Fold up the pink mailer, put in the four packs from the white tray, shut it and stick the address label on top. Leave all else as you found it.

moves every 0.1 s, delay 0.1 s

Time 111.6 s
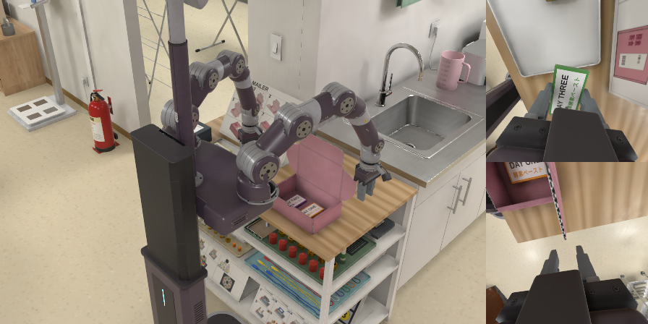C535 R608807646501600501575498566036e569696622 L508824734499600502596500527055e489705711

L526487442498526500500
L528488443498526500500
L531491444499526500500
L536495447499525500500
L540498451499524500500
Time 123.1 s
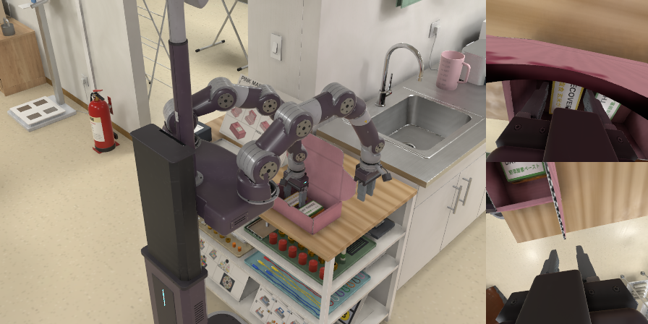C535 R608808646501600501575498566036e569697622 L548839686499600500566500425070e517721676

L492448507500508500500
L484453513500517500490
L477465519500524501500
L473477524500528501492
L471484525500531501500
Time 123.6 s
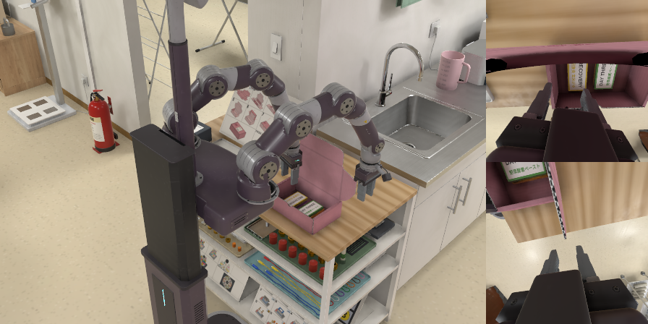C535 R608807646501600501575498566036e569697622 L538817695501600500532500405050e509699681

L471486525501532501493
L470485525501531501500
L472486525501531501494
L476487527501532501500
L483489529501531501500
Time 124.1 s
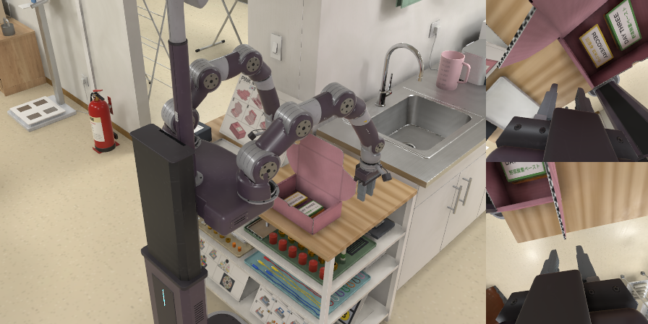C535 R608807646501600501575498566036e569697622 L525810707501600501479501402037e499691690

L498491535501531501500
L513494539500531501500
L524497542500531500500
L528498542501529500497
L518499525501517500500
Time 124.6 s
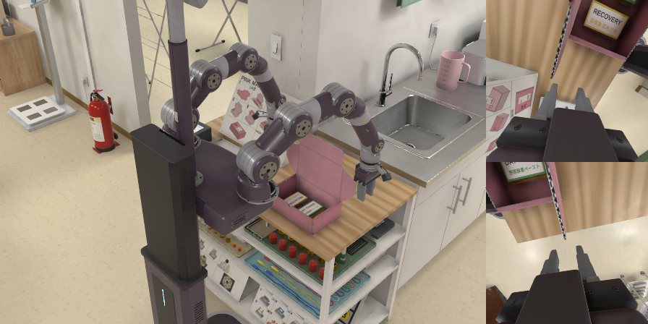C535 R608807646501600501575498566036e569697622 L532808728500600500429500430034e498697700

L505499508501506499500
hold
hold
L500499500
hold
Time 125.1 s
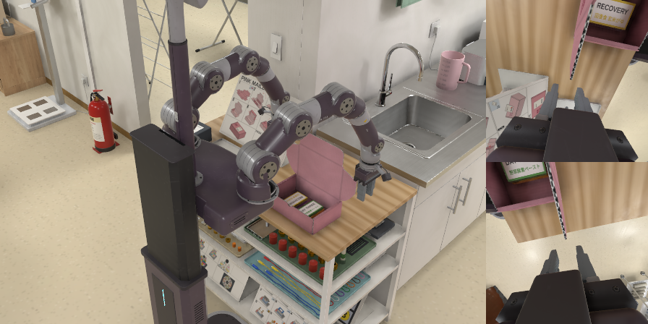C535 R608807646501600501575498566036e569696622 L534808731501600501425501434034e499698700

hold
hold
L498499499
hold
hold
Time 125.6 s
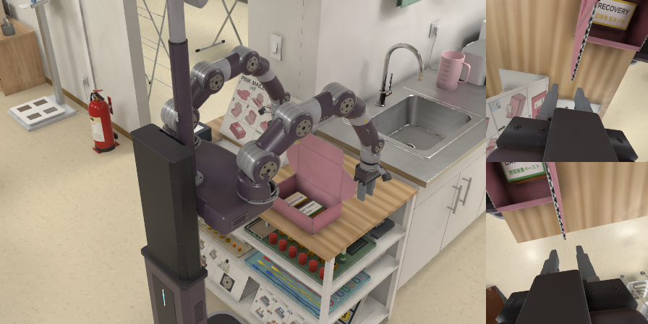C535 R608807646501600501575498566036e569696622 L534808731501600501425501433034e499698700

R491499511 L507499489
R482499522500499500500 L514498478500499500500
R479499526500498500500 L516498475
R481499524500498500464 L515498476500499499466
R488499514 L509499485
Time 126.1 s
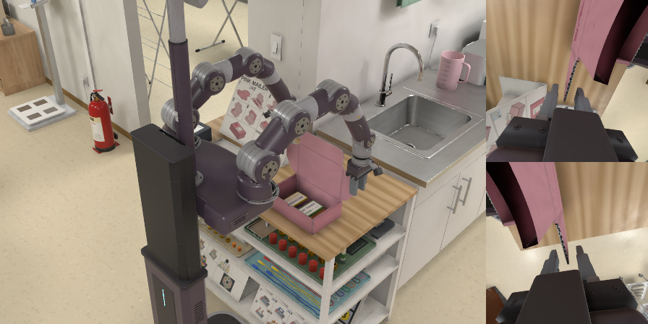C535 R600807657502600501573498568018e564696629 L541807720501600502426502432034e503697694

R495499505 L502499495500500500500
hold
hold
L499499499
R498499499500502500500 L499499499500499500500
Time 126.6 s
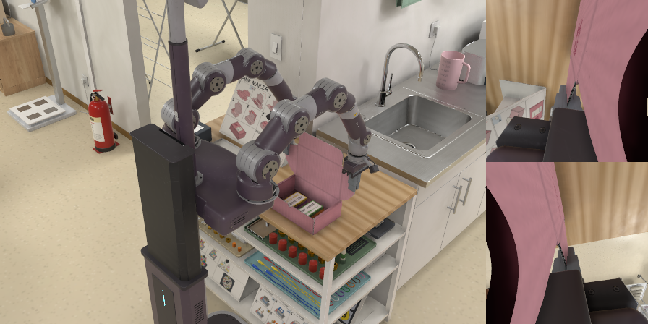C535 R600807658502600501573498568006e564696630 L542807720501600501426502432006e503698694

R496499497500507500500 L497499497500493499500
R494499496500513500500 L495499495500486499500
R491499494500520501500 L493499492500481499500
R489499494500524501500 L492499490500477500500
R486499494500527501500 L492499488499473500500
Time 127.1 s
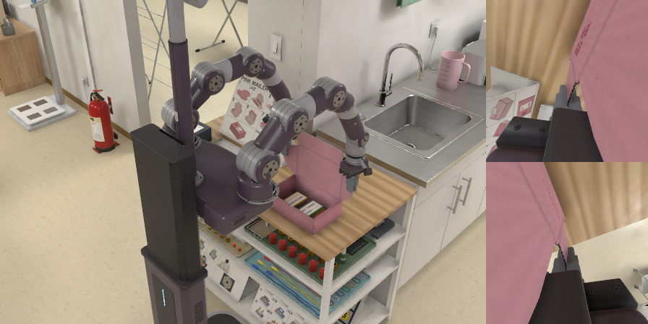C535 R596807655502600502590498544006e563694629 L539807717501600502448502415006e503695692

R485498495500530501500 L493499486499469500500
R483499496500533501500 L495499485499467500500
R483499499500533501500 L496500484499467500500
R482499501500534501500 L498500483499466499500
R483499503500534501500 L500499483500466499500
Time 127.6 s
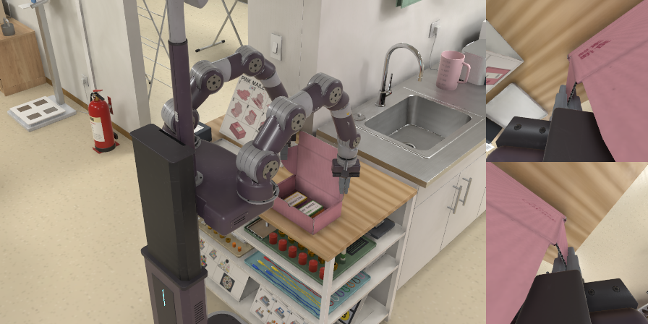C535 R588808654502600502599498483006e559691629 L537808709501600501508501400006e503693688

R483499505500534501500 L503499483500466500500
R484498507499533501500 L505499484499467499500
R485499509500533501500 L507499485499467499500
R486499510500532501500 L508500486500467499500
R488499511500531501500 L509500488500469499500
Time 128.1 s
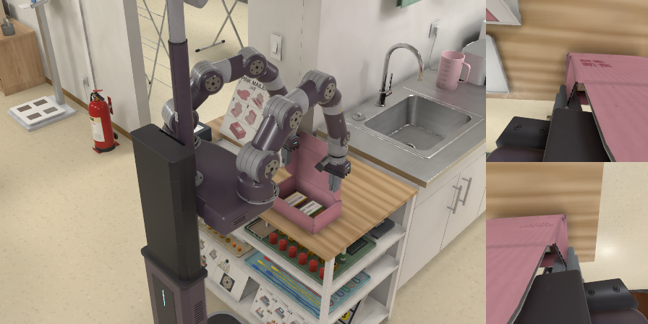C535 R580808658502600501568500427006e555690633 L541808700501600502568501426006e505693683

R491498510500526501524 L509499491500474499524
R496498503500508500500 L503499496500491499500
R501499496500489500500 L495500502500511499500
R506499491500476500500 L490499508500524500500
R509499489500469500500 L490499511501531500500
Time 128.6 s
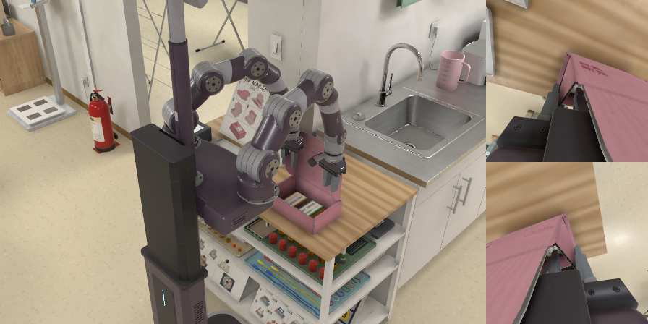C535 R580807659502600501566500424030e554690633 L541808700501600501570500429030e505693683

R511499489500467500500 L491499513501534500500
R511496490499468500500 L489497513501534501506
R507477493499477500500 L480486511501529501500
R502457496500489499496 L472474509500521500514
R497449502501497499500 L474470510495511496500
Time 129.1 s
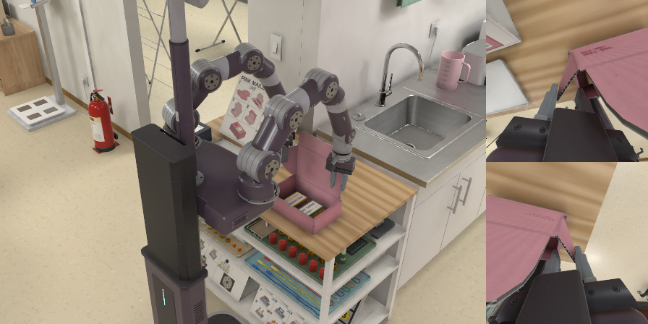C535 R585795655502600502593499463026e554683627 L531800707503600500519500402050e498686686

R494451510502502499487 L482472513490500492514
R492458524504510498500 L495479515486490489500
R490465536506517498492 L505486515483483488514
R488469541507519498500 L510489514482480488500
R487470541508519498492 L510489513483479488514
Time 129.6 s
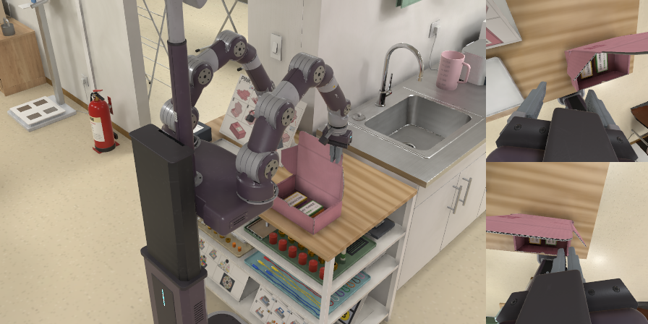C535 R580775671507599510581500442000e543671625 L531791715528593477539467414091e487682697

R487476538508519498500e490496503 L509489512483479487500e489506522
R488483534507517498500 L508489511484481488500
R493491520505510499500 L505493507490488492500
R497497506
hold
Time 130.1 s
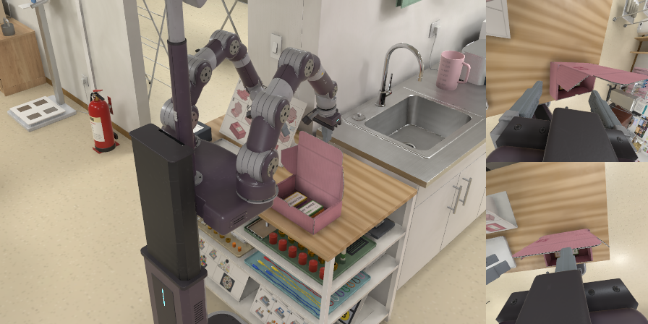C535 R575769683512598517568504427000e538670628 L534788719547583469550446433092e482685704

R500500498
hold
hold
L499500499
L499500498
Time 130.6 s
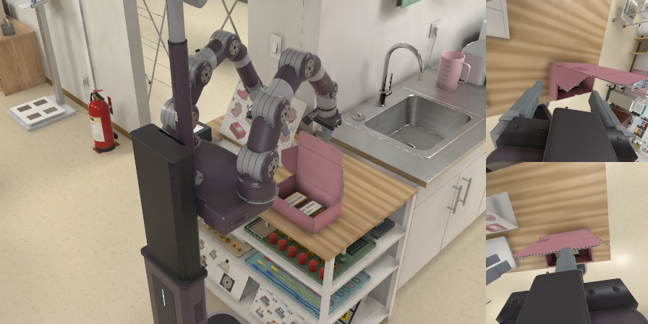C535 R576769683512598517568505427000e538670628 L534788719547583469550446432092e482685704

hold
L500499498
hold
hold
R501505500
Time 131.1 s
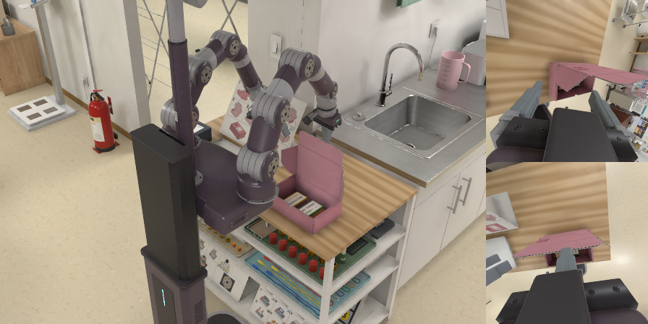C535 R576769682512598517568505427000e538670628 L534788718547583469550446432092e482685704

R503511501
R503510501
R501507499
R499504498
R498504497
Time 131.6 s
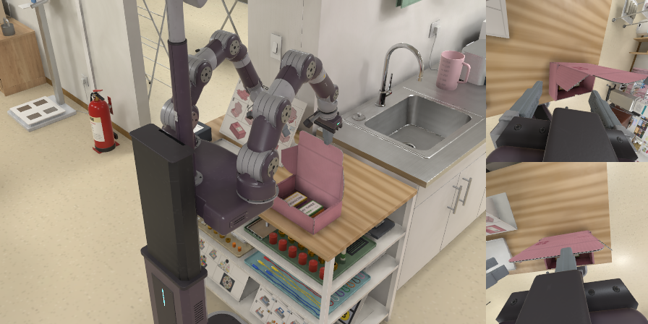C535 R577772683512598518568505427000e539672629 L534788718547583469550446432092e482685704

R495504494
R490505490
R483506483
R478508478
R474511475
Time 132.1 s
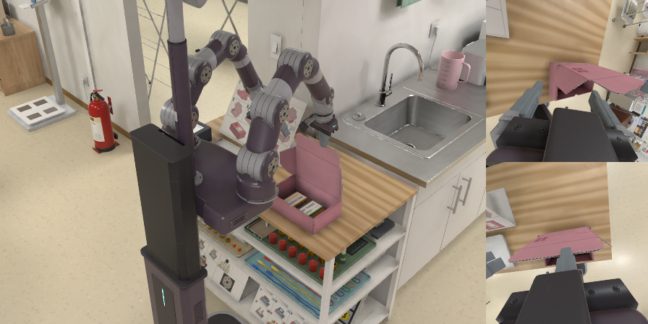C535 R570773677512598518569505427000e535669626 L534788718547583469550446432092e482685704

R475513476
R485510484499501501500
R496506494
R505503502
R509503506
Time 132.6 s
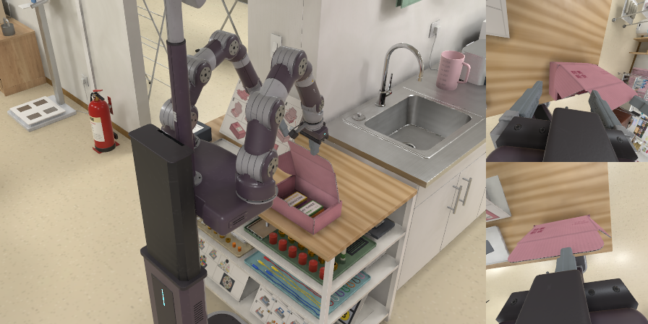C535 R564775672512598518568505427000e533667624 L534788719547583469550446432092e482685704

R508505505
R505508503
R503511501
R501514499
R499517497
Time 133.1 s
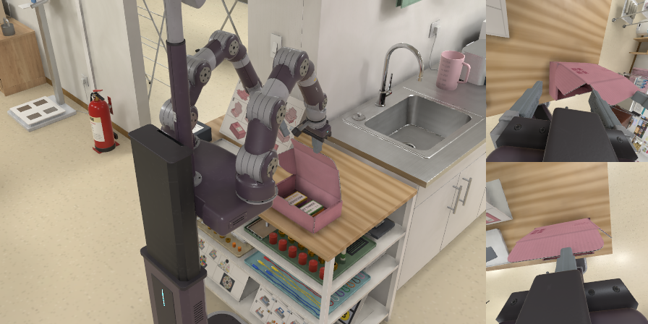C535 R566777673512598517568505427000e534669625 L534788718547583469550446432092e482685704

R497518495
R493519491
R490521489
R492525491500500499500
R496527495
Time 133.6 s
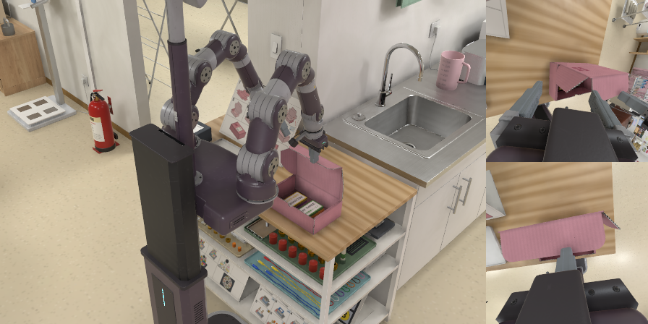C535 R563787670512598517568505427000e536673629 L534788718547583469550446432092e482685704

R501526499
R504524501
R506521504
R508519506
R510516508
